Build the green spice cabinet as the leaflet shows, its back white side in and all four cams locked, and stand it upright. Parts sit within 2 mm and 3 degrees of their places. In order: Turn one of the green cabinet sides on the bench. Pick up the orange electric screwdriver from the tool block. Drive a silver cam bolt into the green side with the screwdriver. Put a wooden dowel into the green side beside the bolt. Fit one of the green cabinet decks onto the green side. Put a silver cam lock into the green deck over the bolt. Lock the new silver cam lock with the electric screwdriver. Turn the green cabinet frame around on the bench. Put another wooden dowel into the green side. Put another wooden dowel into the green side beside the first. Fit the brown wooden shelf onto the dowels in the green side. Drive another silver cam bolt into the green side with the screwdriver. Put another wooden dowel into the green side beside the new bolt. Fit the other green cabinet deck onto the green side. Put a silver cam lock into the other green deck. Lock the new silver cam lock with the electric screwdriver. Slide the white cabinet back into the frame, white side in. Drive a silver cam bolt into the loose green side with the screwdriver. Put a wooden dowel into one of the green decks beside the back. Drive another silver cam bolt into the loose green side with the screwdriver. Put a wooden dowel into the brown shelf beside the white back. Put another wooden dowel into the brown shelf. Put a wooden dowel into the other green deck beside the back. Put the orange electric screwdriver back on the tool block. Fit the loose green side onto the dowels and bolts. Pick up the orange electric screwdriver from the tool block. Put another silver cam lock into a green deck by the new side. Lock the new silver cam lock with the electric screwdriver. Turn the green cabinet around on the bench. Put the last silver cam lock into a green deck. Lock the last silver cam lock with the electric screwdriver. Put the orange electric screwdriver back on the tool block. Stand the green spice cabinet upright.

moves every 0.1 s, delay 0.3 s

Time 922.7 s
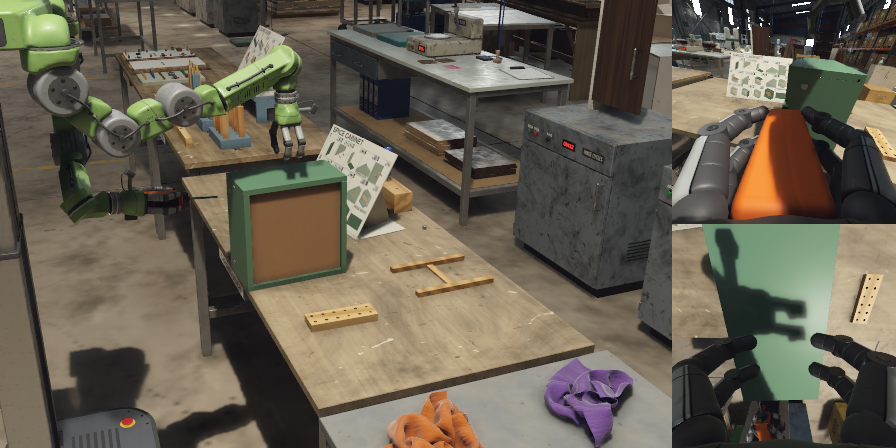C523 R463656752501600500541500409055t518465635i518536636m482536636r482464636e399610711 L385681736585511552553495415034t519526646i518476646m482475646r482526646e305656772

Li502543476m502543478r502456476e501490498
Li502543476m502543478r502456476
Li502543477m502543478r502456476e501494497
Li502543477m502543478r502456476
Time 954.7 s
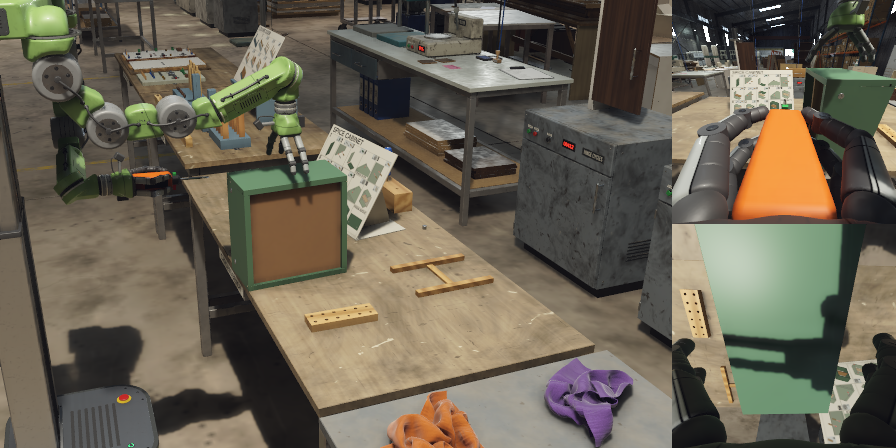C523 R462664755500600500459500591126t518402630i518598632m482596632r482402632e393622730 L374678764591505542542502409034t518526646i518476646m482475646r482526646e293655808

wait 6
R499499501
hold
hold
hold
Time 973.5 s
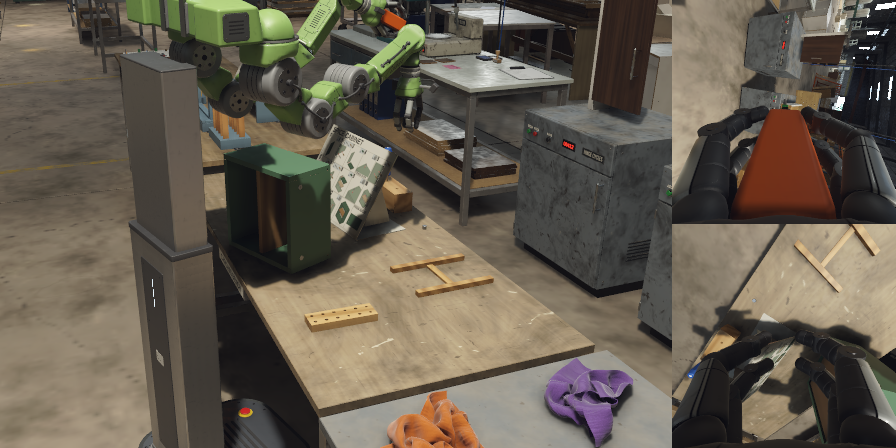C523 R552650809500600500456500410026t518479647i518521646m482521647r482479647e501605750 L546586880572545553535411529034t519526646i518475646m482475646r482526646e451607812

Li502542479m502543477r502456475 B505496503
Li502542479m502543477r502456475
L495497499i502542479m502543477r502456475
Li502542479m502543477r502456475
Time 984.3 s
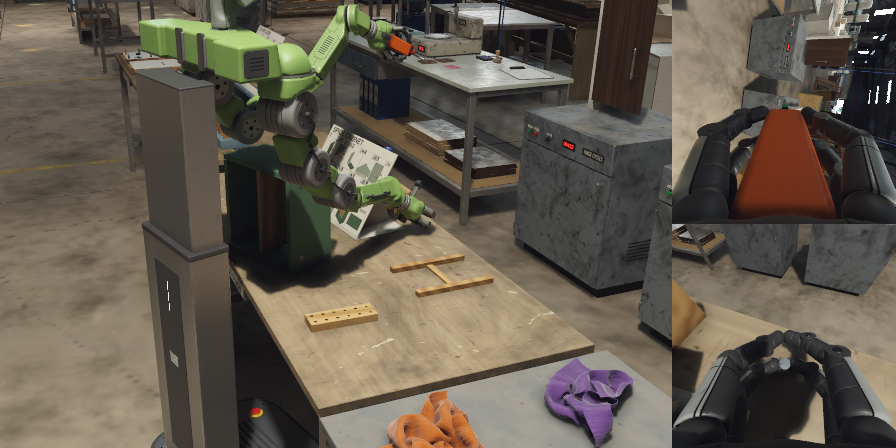C523 R571737834557561555569500428000t518494646i518507646m482514647r482487647e494675737 L550605883571545554534411530034t519526646i518475646m482475646r482526646e459627813

Li503542478m503543477r503456475
Li503542478m503543477r503456475
Li503542478m503543477r503456475
Li503542478m503543477r503456475
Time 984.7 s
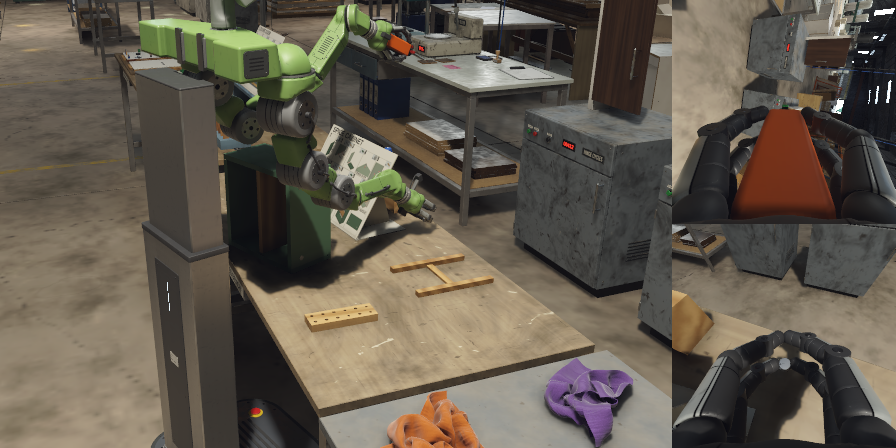C523 R571731834557561555569500428000t518494646i518507646m482514647r482487647e493675736 L550605883571545554534411530034t519526646i518475646m482475646r482526646e459627813

Li503542478m503543477r503456475
Li503542478m503543477r503456475
Li503542478m503543477r503456475
Li503542478m503543477r503456475
Li503542478m503543477r503456475
Li503542478m503543477r503456475
Li503542478m503543477r503456475
R499499497 Li503542478m503543477r503456475
R497499492501501500500 Li503542478m503543477r503456475
R495499484501502500500 Li503542478m503543477r503456475
R493499476500503500500 Li503542478m503543477r503456475
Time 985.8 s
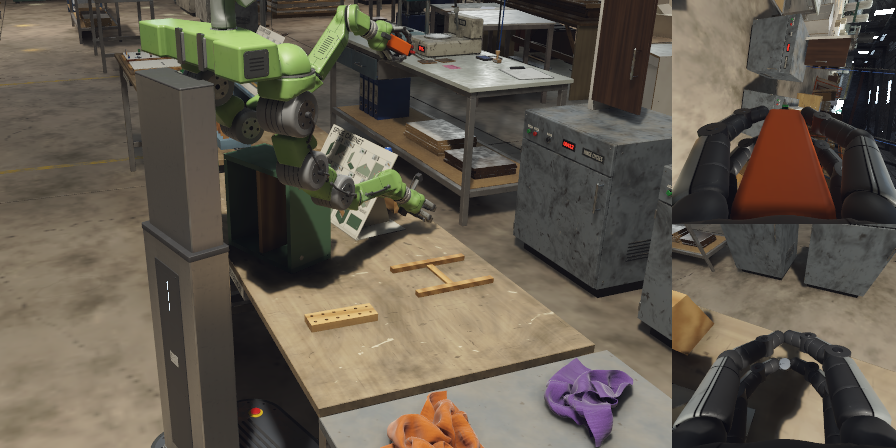C523 R571731834557561555569500428000t518494646i518507646m482514647r482487647e494675736 L550605883571545554534411530034t519526646i518475646m482475646r482526646e459627813

R491500470500504499500 Li503542478m503543477r503456475
R491500467500504499500 Li503542478m503543477r503456475
R491500467500504500500 Li503542478m503543477r503456475
R491500467500504500500 Li503542478m503543477r503456475
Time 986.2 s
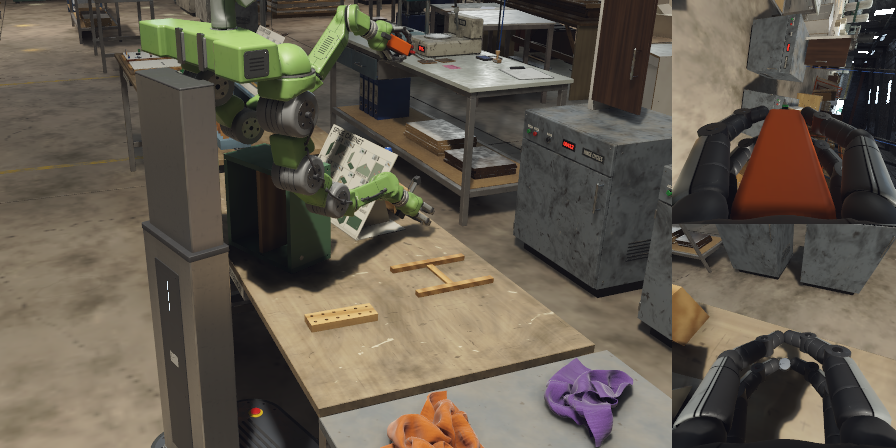C523 R569731826559561553567500426000t518494646i518507646m482514647r482487647e490679730 L550605883571545554534411530034t519526646i518475646m482475646r482526646e459627813

R490501467500504500500 Li503542478m503543477r503456475
R490501467500505500500 Li503542478m503543477r503456475
R491502468500504499500 Li503542478m503543477r503456475
R492504472500503499500 Li503542478m503543477r503456475
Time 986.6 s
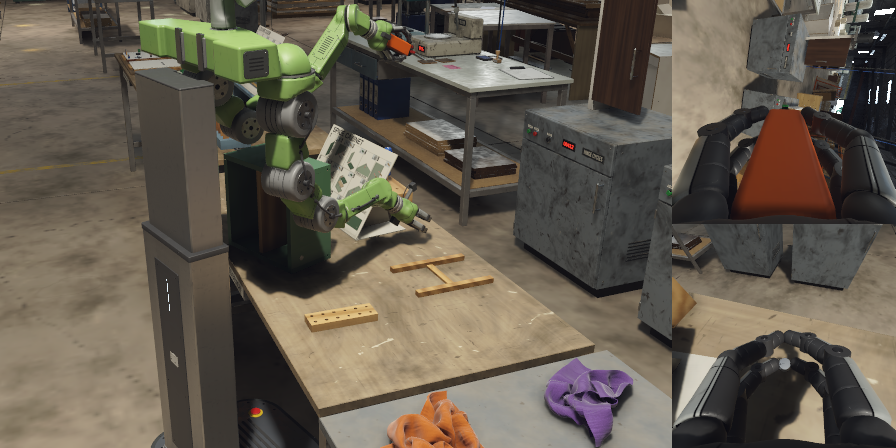C523 R565732812562560550562500422000t518494646i518507646m482514647r482487647e483684718 L550605883571545554534411530034t519526646i518475646m482475646r482526646e459627813

R493508476500502500500 Li503542478m503543477r503456475
R494510482 Li503542478m503543477r503456475
R496511488 Li503542478m503543477r503456475
R498509494 Li503542478m503543477r503456475
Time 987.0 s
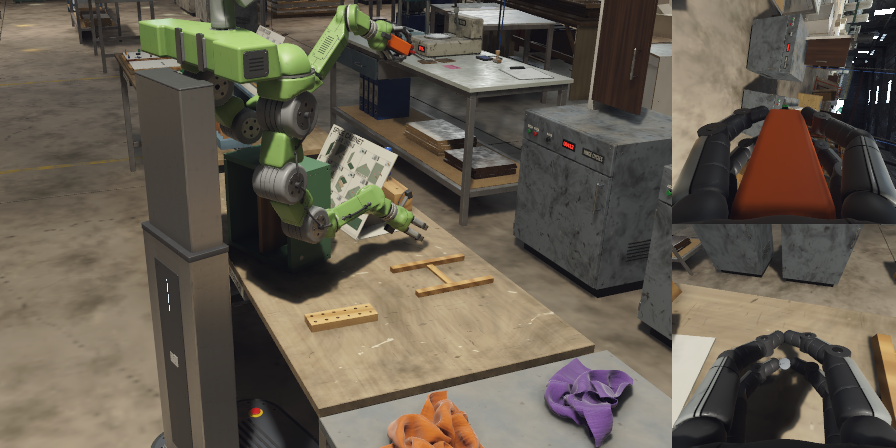C523 R561733799565560546558500419000t518494646i518507646m482514647r482487647e476687708 L550605883571545554534411530034t519526646i518475646m482475646r482526646e459627813

R499506498 Li503542478m503543477r503456475
Li503542478m503543477r503456475
R499500499 Li503542478m503543477r503456475
Li503542478m503543477r503456475
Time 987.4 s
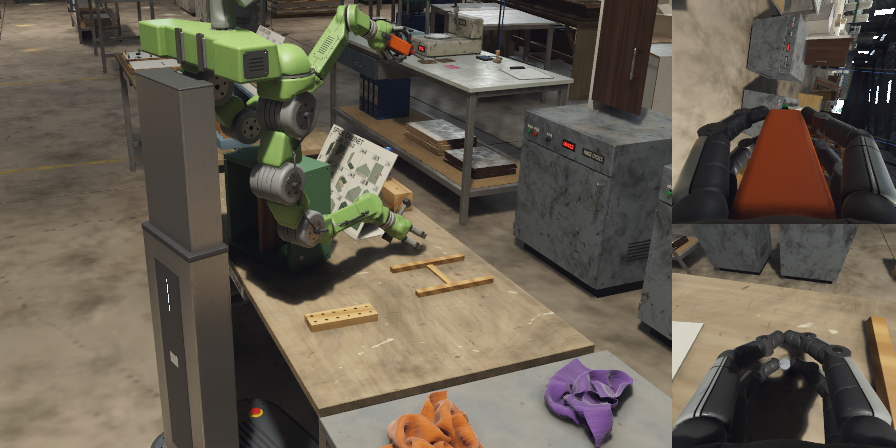C523 R560738794565560546558500418000t518494646i518507646m482514647r482487647e473688704 L550605883571545554534411530034t519526646i518475646m482475646r482526646e459627813

Li503542478m503543477r503456475
Ri500498499m500495498 Li503542478m503543477r503456475
Rt500496500i500503500m500499499r500500499 Li503542478m503543477r503456475
Rt500489501i500510501m500504500r500495500 Li503542478m503543477r503456475
Rt500486501i500513501m500507500r500492500 Li503542478m503543477r503456475
Rm500507500r500492500 Li503543478m503543477r503456475
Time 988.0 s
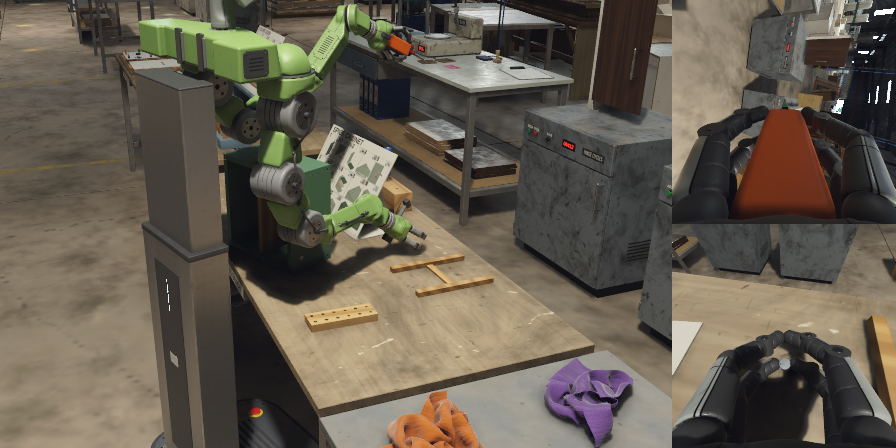C523 R560738795565560546558500418000t518494646i518507646m482514647r482487647e473688704 L550605883571545555534411530034t519526646i518475646m482475646r482526646e459627813

Rm500507500r500495500 Li503543478m503543477r503456475
Rr500498500 Li503542478m503543477r503456475
Rm500501500 Li503542478m503543477r503456475
R500497499m500499500 Li503542478m503543477r503456475
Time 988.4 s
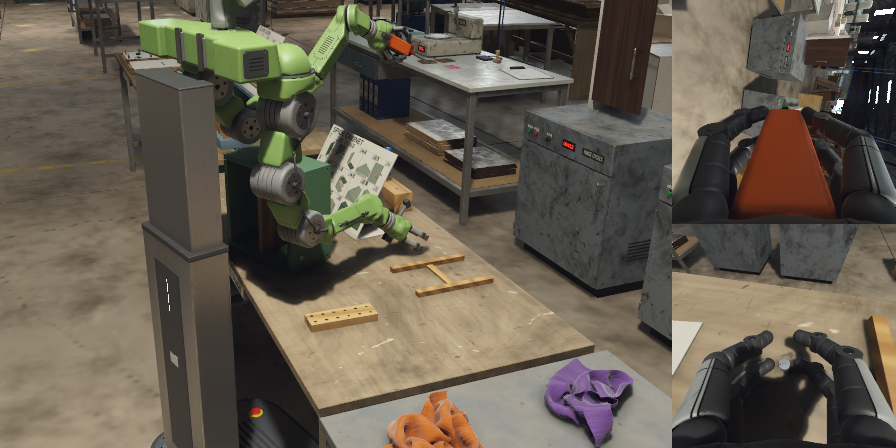C523 R560738795565560546558500418023t518480647i518519647m482520646r482480646e473688704 L550605883571545555534411530034t519526646i518475646m482475646r482526646e459627813

R500492499 Li503543478m503543477r503456475
R499485499 Li503543478m503543477r503456475
R499476500 Li503543478m503543477r503456475
R499473500 Li503542478m503543477r503456475
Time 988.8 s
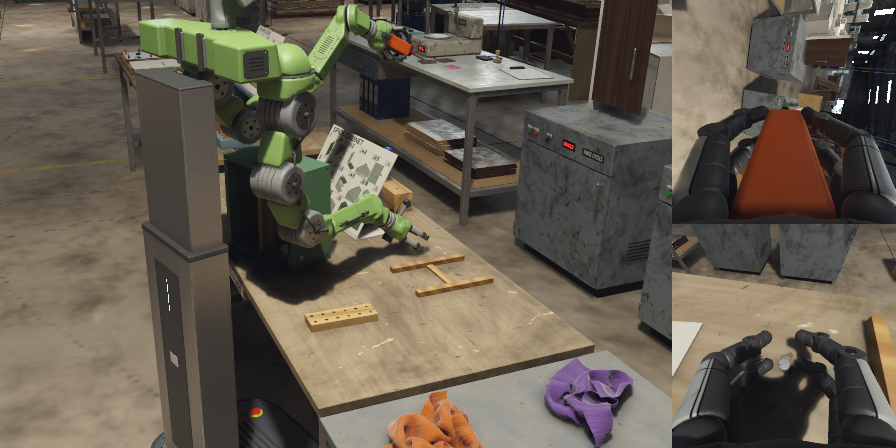C523 R560738794565560546558500418025t518479647i518521647m482522646r482479647e473688704 L550605883571545554534411530034t519526646i518475646m482475646r482526646e459627813

R499479499 Li503542478m503543477r503456475
R499487499 Li503543478m503543477r503456475
R499493499 Li503543478m503543477r503456475
Li503543477m503543477r503456475
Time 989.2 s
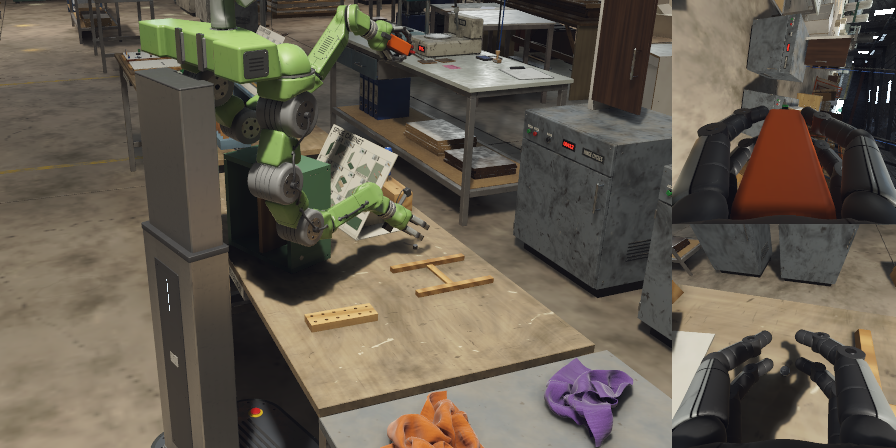C523 R560728795565560546558500418026t518479647i518521647m482521646r482479647e473687703 L550605883571545555534411530034t519526646i518475646m482475646r482526646e459627813

Li503543477m503543477r503456475
Li503542478m503543477r503456475
Li503542478m503543477r503456475
Li503543477m503543477r503456475
Li503543477m503543477r503456475
Li503543477m503543477r503456475
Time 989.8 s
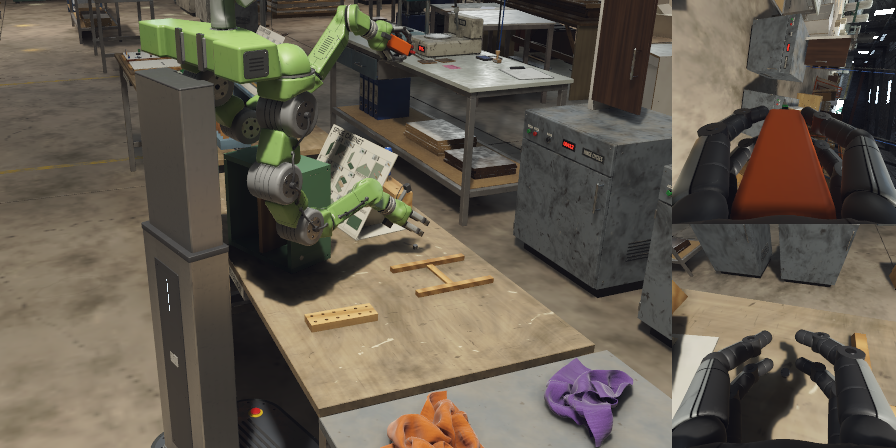C523 R560726795565560546558500418026t518479647i518521647m482521646r482479647e473686703 L550605883571545555534411530034t519526646i518475646m482475646r482526646e459627813

Li503542477m503543477r503456475
Li503542477m503543477r503456475
Li503542478m503543477r503456475
Li503542478m503543477r503456475
Li503542478m503543477r503456475
Rt500494502i500506502m500505502r500495502 Li503542478m503543477r503456475
Rt500479504i500521504m500521504r500480504 Li503542478m503543477r503456475
Rt500465503i500539503m500539503r500461503 Li503542478m503543477r503456475
Rt500459499i500545498m500544499r500455499 Li503542478m503543477r503456475
Rt500467496i500534496m500534496r500466496 Li503542478m503543477r503456475
Li503542478m503543477r503456475
Ri500507498 Li503542478m503543477r503456475
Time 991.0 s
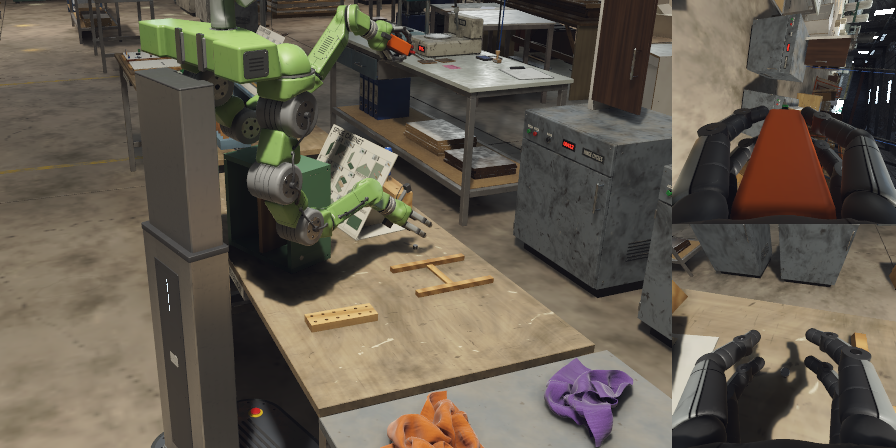C523 R560726795565560546558500418065t518459651i518540651m482540651r482460651e473687703 L550605883571545555534411530034t519526646i518476646m482475646r482526646e459627813

Ri500502499 Li503542478m503543477r503456475
Rt500502499i500499499m500499499r500501499 Li503542478m503543477r503456475
R500499499501502501500t500512500i500493500m500493500r500507500 Li503542478m503543477r503456475
R500499499503505503500t500512500i500489500m500489500r500511500 Li503542478m503543477r503456475
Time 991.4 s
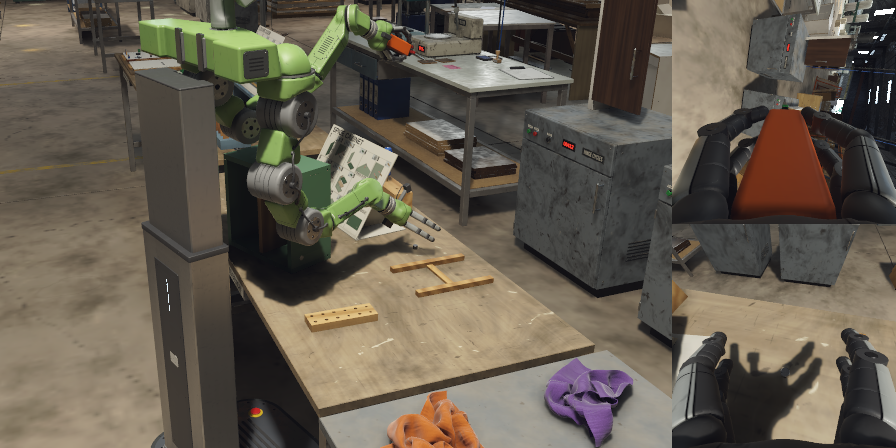C523 R560726795565560546558500418126t518427647i518573647m482573647r482427647e473687703 L550605883571545555534411530034t519526646i518476646m482475646r482526646e459627813

R500499499505508506500t500510500i500489500m500489500r500511500 Li503542478m503543477r503456475
R500499499508512509500t500506499i500490499m500489499r500510499 Li503542477m503543477r503456475
R500499499509514510500t500505499i500490499m500490499r500510499 Li503542477m503543477r503456475
R500499499509514510500t500504500i500489500m500489500r500511500 Li503542478m503543477r503456475
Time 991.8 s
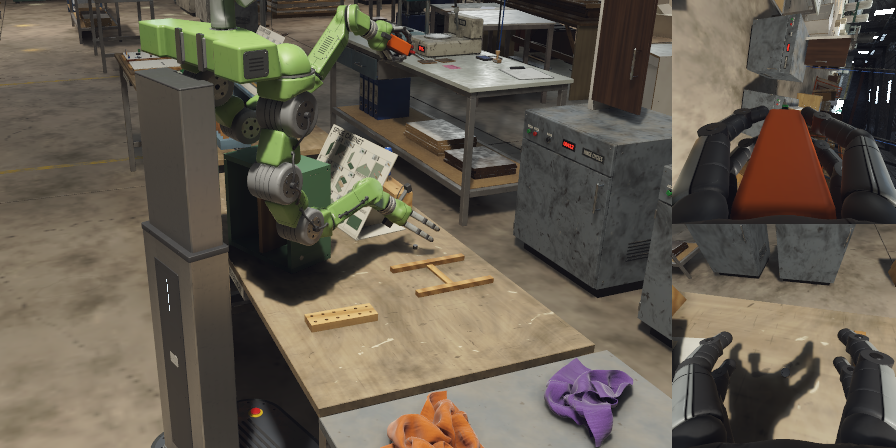C523 R560726794565561545555503416114t518436647i518567647m482567647r482434647e473686704 L550605883571545555534411530034t519526646i518476646m482475646r482526646e459627813

R500499499509514511500t500505500i500488500m500488500r500512500 Li503542478m503543477r503456475
R500498499509514510500t500507500i500488496m500487496r500512496 Li503542478m503543477r503456475
R501498499509515510500t500508500i500488492m500488492r500512492 Li503542477m503543477r503456475
R500499499509515510500t500509500i500488486m500487486r500512486 Li503542477m503543477r503456475
